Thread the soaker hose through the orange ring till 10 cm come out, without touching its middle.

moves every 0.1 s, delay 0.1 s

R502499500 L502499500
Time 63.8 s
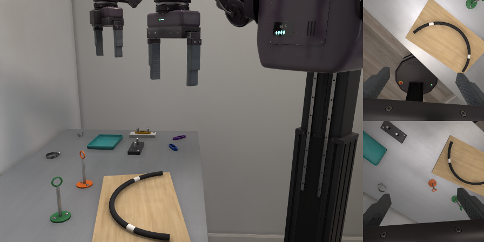C514 R448511477500600500563500423110e499427533 L497520402500600499437500577110e570439383

R502501500 L502501500
R502505500e498506496 L502506500e498508502
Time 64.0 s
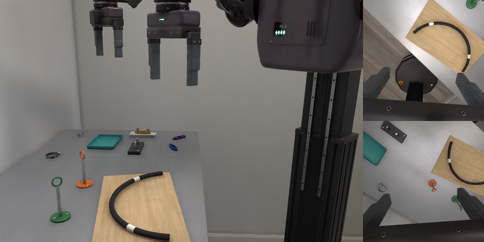C514 R448511477500600500563500423110e499427533 L498520402500600500437500577110e570439383

R502511500e499513496 L502512500e498514502
R502517500e499519496 L502517500e498520502
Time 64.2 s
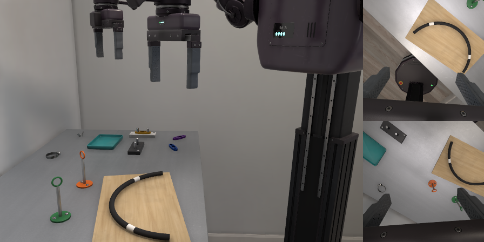C514 R448513477500600500563500423110e499428533 L498522402500600499437500577110e569440383

R501521500e498522497 L502521500e498523502
R501525500e497524497 L502526500e497525501
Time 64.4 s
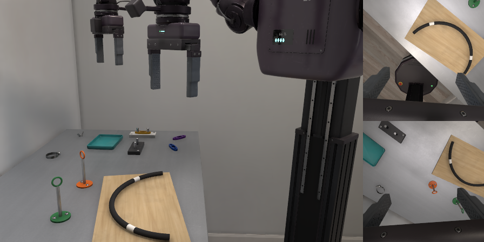C514 R448518477500600500563500423110e499432533 L498526402500600500437500577110e569444383

R502524500e497523497 L502525500e497525501
R502521500e498521497 L502521500e498523501
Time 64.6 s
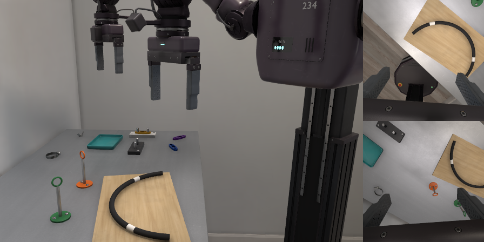C514 R448524477500600500564500423110e499437533 L498532402500600499437501577110e569450383

R502519500e498520496 L502519500e498522502
R502519500e498520496 L502520500e498522502
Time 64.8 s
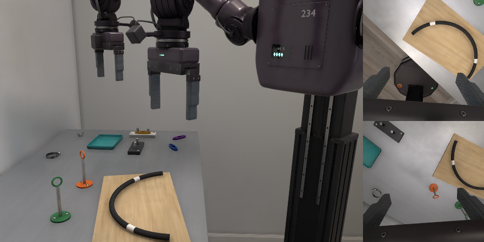C514 R448529477500600500564500423110e499442533 L497537402500600500437500577110e569455382

R502518500e498520496 L502519500e498521502
R502518500e498520497 L502518500e498520502
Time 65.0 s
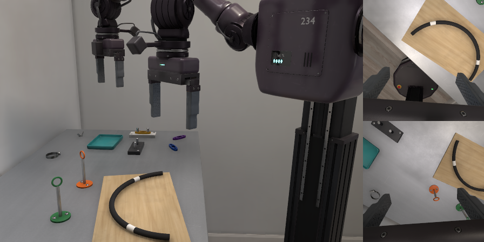C514 R448533477500600500563500423110e498446533 L498542402500600500437500577110e569459382

R502519500e498520497 L502519500e498520502
R502517500e499519496 L502518500e498520502
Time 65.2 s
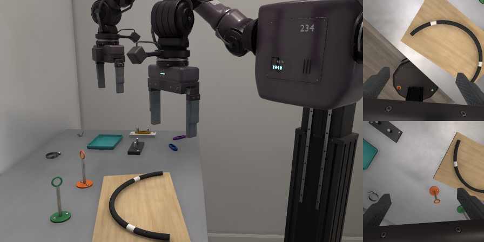C514 R448537477500600500563500423110e498451533 L498546402500600500437500577110e569463382

R502518500e499520496 L502518500e498521502
R501519500e498521496 L502519500e498522502
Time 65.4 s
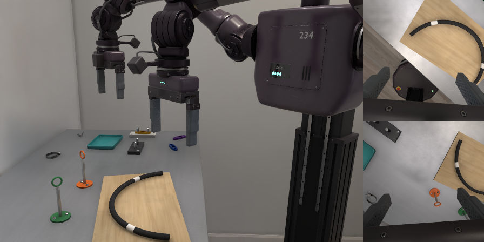C514 R448541477500600500563500423110e498455533 L498549402500600499437500577110e569468383

R501520500e498521497 L502520500e498522502
R502519500e499520497 L501520500e498521502
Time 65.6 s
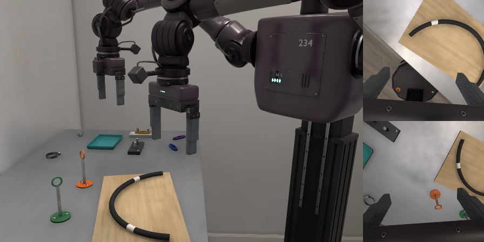C514 R448546477500600500563500423110e498459533 L498555402500600499437500577110e569472383

R502517500e499519497 L502518500e498521502
R502513500e500518496 L502513500e499518503
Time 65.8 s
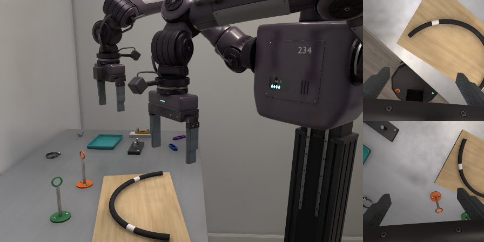C514 R448550477500600500563500423110e498464533 L498558402500600500437500577110e569477383

R502508500e500513496 L502508500e499513503
hold
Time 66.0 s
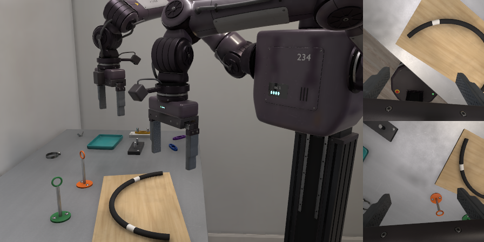C514 R448554477500600500563500423110e499468533 L498562402500600499437500577110e569481383

hold
hold
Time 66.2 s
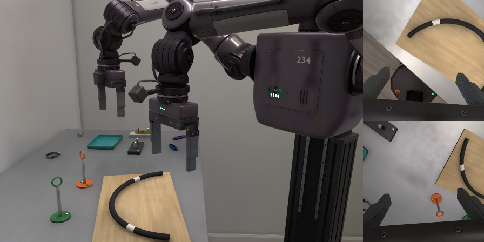C514 R448554477500600500563500423110e499469533 L498562402500600499437500577110e570482383

hold
hold
R503500498497492501500 L509500492e507496495
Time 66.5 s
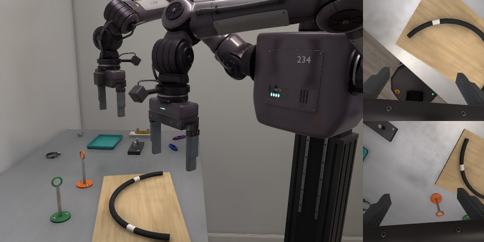C514 R449554477500600500563500423110e499469533 L498562402500600499437500577110e570482383

R505501496494482502493 L518500484e515491488
R507501495492474503500 L524499479e520493482
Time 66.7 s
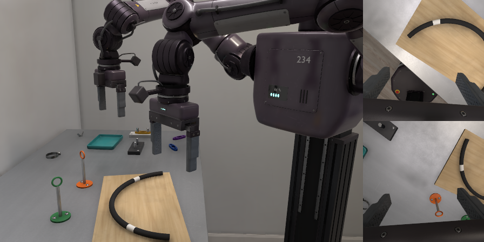C514 R449554477500600498567499426110e499469534 L499562401500600499437501577110e571481382

R508502494490469505488 L527499476e521497479
R507502493490467507500 L527500475e522498480
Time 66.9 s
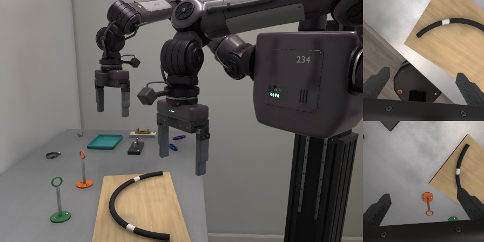C514 R450554476499600492580496441105e500471538 L504562396500600499437500577110e576479378

R507502493490466509496 L527500476e523498482
R507503493490466511500 L527500475e525493486
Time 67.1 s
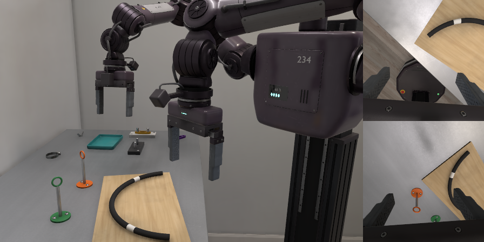C514 R451555474497599484593497463098e502473544 L510562391500600500437500577110e581478373

R508502493491466513495 L527499475e525491489
R508502492492467515500 L526499477e523495488
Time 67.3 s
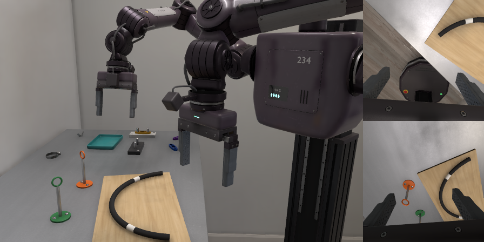C514 R452556473494597475599503489094e503477550 L515562385500600500437500577110e587477369

R507502491493468517495 L525500478e521499488
R507503490494468519500 L520500482
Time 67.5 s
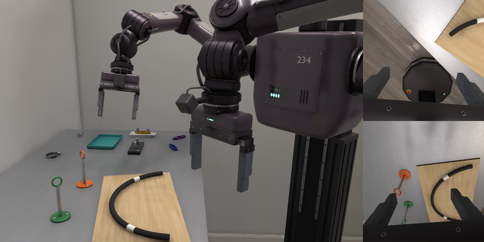C514 R454557471491594467598514514089e505481555 L521562380500600500437500577110e593475366

R507503490494469521495 L514500487
R507502489495470522500 L508499493
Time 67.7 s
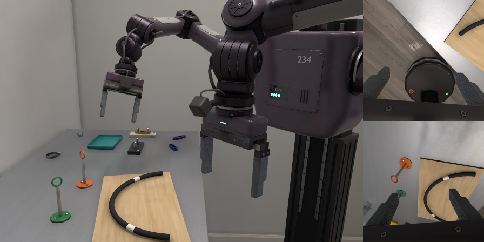C514 R455557469487591460589529536084e506486559 L525562376500600500437500577110e598475364

R507502488496471523495e509509511
R507503487497472524500e510501508
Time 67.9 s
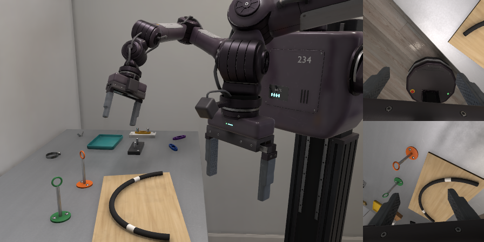C514 R456558466483586452572544553079e508490564 L527562374500600500437500577110e600475363

R508503486497472525495e509499506
R508503484498473526500e505499503 L501500500
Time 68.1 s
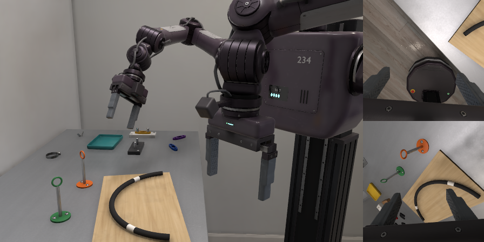C514 R457559463478581446550557565074e511491565 L527562374500600500437500577110e600475363

R508503483499474527495
R508504482500474527500
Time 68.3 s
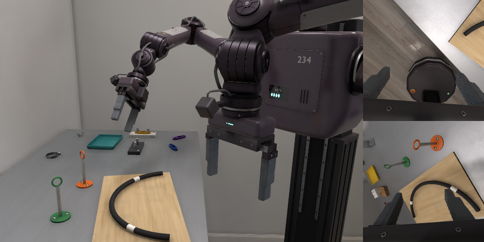C514 R459559461476577441530564571069e513490566 L527562374500600500437500577110e599475363

R508504480500474528495
R509505478501475528500
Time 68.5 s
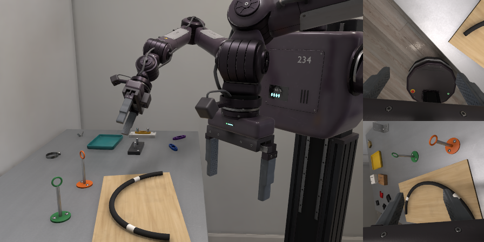C514 R460561456472570434495567574064e513490567 L527562374500600499437500577110e599475363

R509505478502475528494
R509505476503474527500
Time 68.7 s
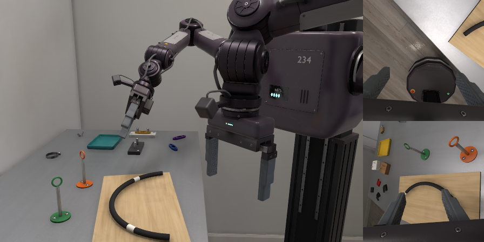C514 R462562451471564429467563570059e511492566 L527562374500600499437500577110e599475363

R510506475504474527495
R510506474505475526500
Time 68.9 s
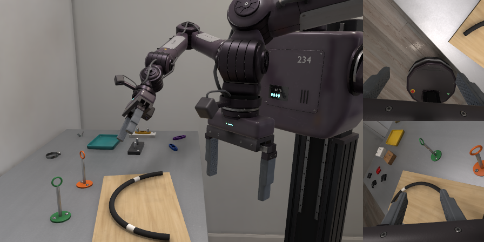C514 R464563446473560425441552562053e507496565 L527562374500600499437500577110e599475363

R509506475506476524497
R508508475507475523500e485584486
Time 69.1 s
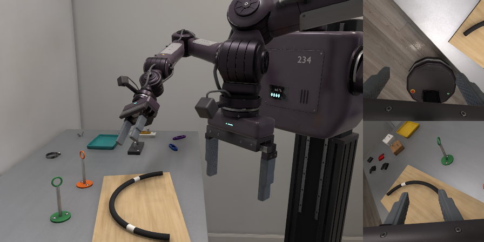C514 R466565440476558422421536551048e503505564 L527562374500600499437501577110e599475363

R510509473508474522500e485579474
R512509468509472521500
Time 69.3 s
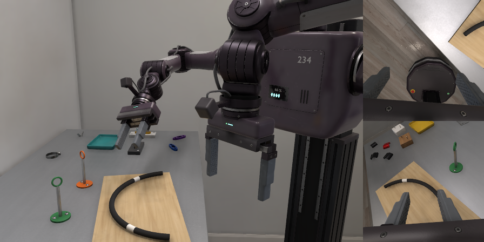C514 R467567434481558421409519536045e500523562 L527562374500600499437500577110e599475363

R513510466511470520500
R513510465512470518500
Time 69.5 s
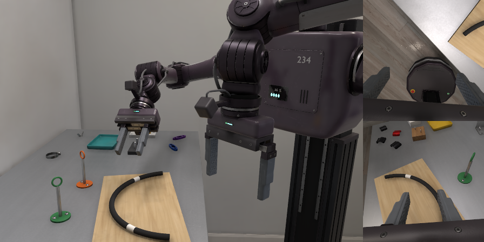C514 R469569428488561422401501517045e497537554 L527562375500600499437501577110e599475363

R512511466513470516500
R512512467514469514500e475501434
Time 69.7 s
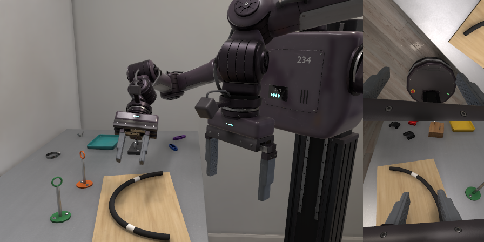C514 R472572420497566425401487493045e491544541 L527562374500600499437501577110e599475363

R512512467515468511500e475484430
R512513466517467508500e478466426
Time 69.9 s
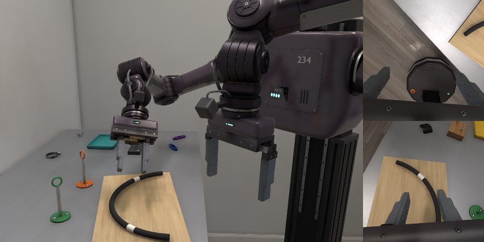C514 R474575412506574433408479468045e486544527 L527562374500600499437501577110e599475363

R511513466518468505500e485452420
R509510470517471503500e497448421
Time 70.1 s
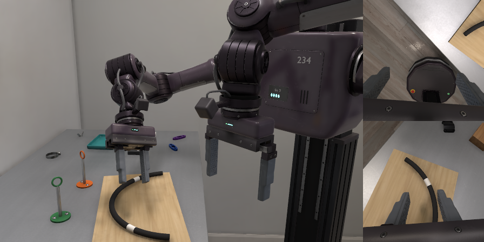C514 R476577406514580442417478449045e481537511 L527562374500600499437501577110e599475363

R507508476515476501500e509453423
R505506482512481499500e520461430
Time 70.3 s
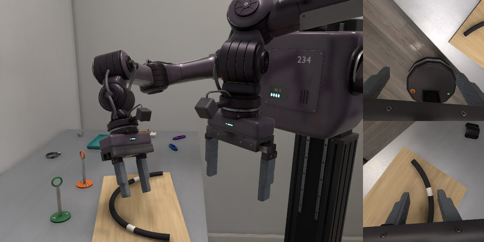C514 R479581399524588458432485428045e480526494 L527562374500600499437501577110e599475363

R503505487509485499500e527468438 L502499501
R501502492506490500500e525476453
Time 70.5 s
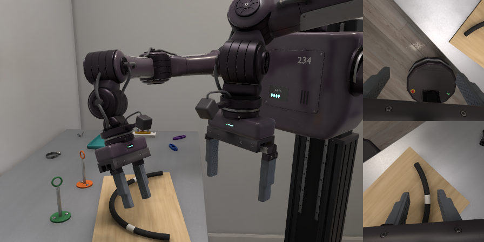C514 R480583393532592476449495414045e484517479 L527562374500600500437500577110e600475363

R500499497
R500499501
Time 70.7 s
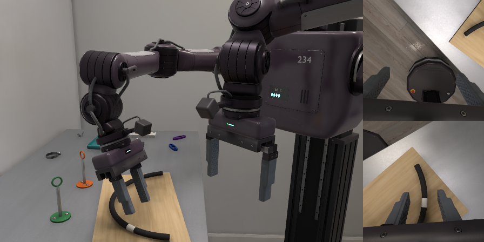C514 R480583390534593483457500410045e489512469 L527562374500600500437500577110e600475363

hold
hold
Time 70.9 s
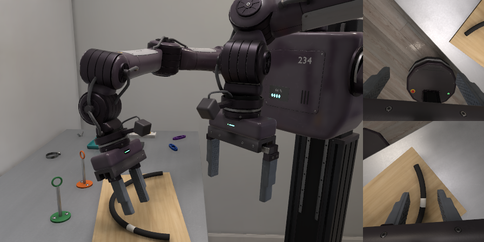C514 R480583390534593484457500410045e490511468 L527562374500600500437500577110e600475363

hold
hold
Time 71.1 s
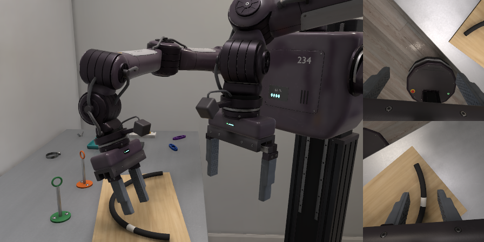C514 R480583390534593484457500410045e490511468 L527562374500600500437500577110e600475363

R503500502 L502499501
R504500503
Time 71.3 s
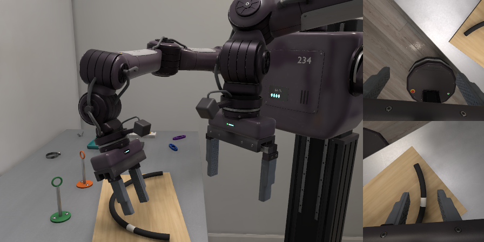C514 R480583390534593484457500410045e490511468 L527562374500600500437500577110e600475363

hold
hold
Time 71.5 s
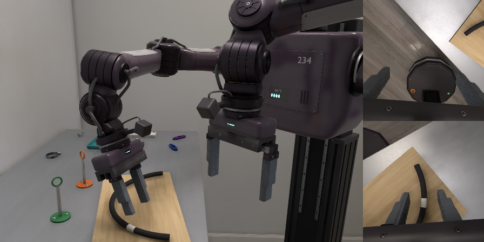C514 R481583390534593484457500410045e489511469 L528562374500600500437500577110e600475363

hold
R503512500500500500497
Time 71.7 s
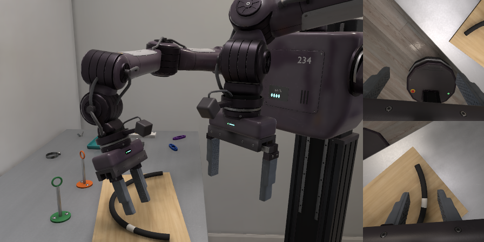C514 R481583390534593484457500410045e489511469 L527562374500600500437500577110e600475363

R504523500500500500493e502506495
R504526500e504503496
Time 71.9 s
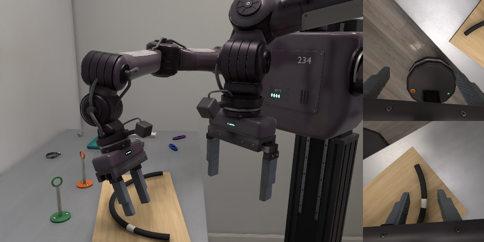C514 R481585390534593484457500410045e489512468 L527562374500600500437500577110e600475363

R503522500e502504495
R503518501e503505496
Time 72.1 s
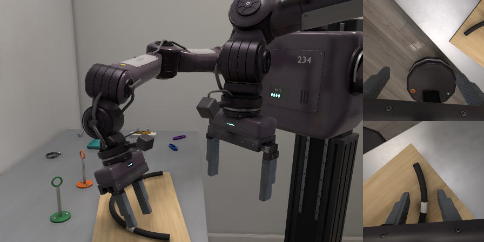C514 R481592390534593484457500410045e489513468 L527562374500600500437500577110e600475363

R502513502500500500494
R501507502
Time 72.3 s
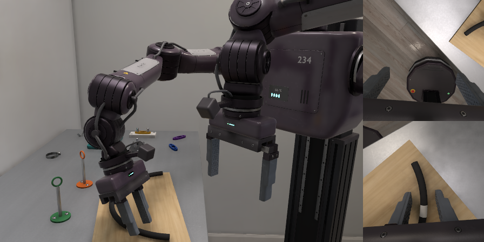C514 R482596390534593484457500410038e490514468 L527562374500600500437500577110e600475363

hold
hold
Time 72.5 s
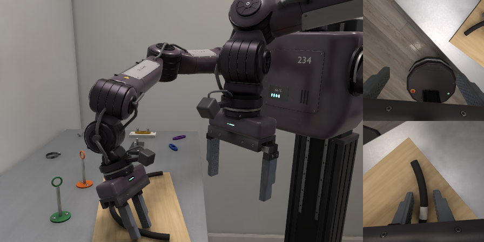C514 R482598390534593484457500410032e490514468 L527562374500600500437500577110e600475363

R502499502500500500493
hold
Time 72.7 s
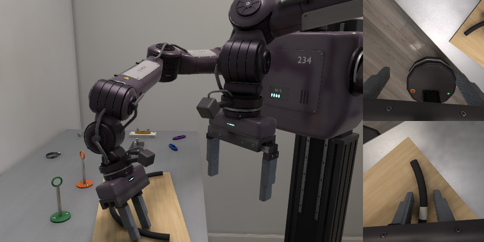C514 R482598390534593484457500410032e490514468 L527562374500600500437500577110e600475363

R501499502500500500493
hold
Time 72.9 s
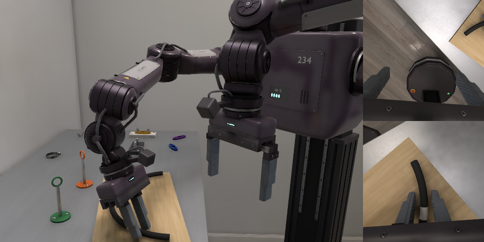C514 R482598390534593484457500410025e490514468 L527562374500600500437500577110e600475363

R501500501500500500493
hold
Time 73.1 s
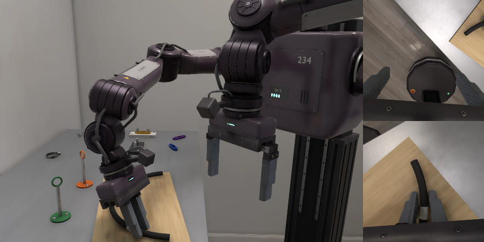C514 R482598390534593484457500410018e490514468 L527562374500600500437500577110e600475363

R502499502500500500495
hold
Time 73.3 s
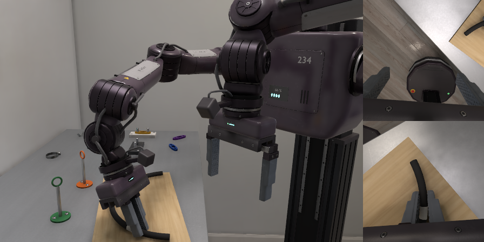C514 R482598390534593484457500410012e490514467 L527562374500600500437500577110e600475363

R501500501500500500496
hold
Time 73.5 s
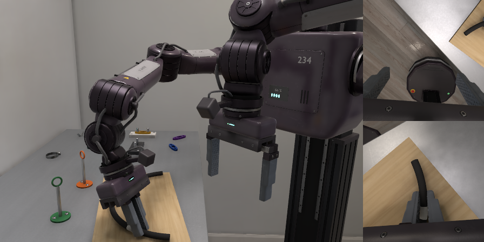C514 R482598390534593484457501410011e490514468 L527562374500600500437500577110e600475363

hold
hold
